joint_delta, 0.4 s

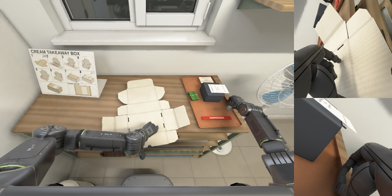R joints 20 46 -14 55 49 -20 5, 578 -547 779, 32 -4 -95, 89 -32 31, 0, tips 15 33 89, 17 40 90, 6 38 53, -8 36 47, -18 35 43. L joints 44 31 -97 116 -8 -59 40, 383 -15 783, 43 10 -90, -47 87 -13, 58, tips 14 8 102, 13 -89 104, 5 -36 62, -9 -34 55, -18 -33 50. Torso joints 741. Base. Head 0 52. Camera 127 4 1405, 62 0 -78, 0 -100 0

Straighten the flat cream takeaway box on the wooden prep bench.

R509504487481532507476500t504524482i505481482m500500500r500500500l500500500 L499498500496498503501499t502499501i500500500m501501499r500500500l500500500 B500500500
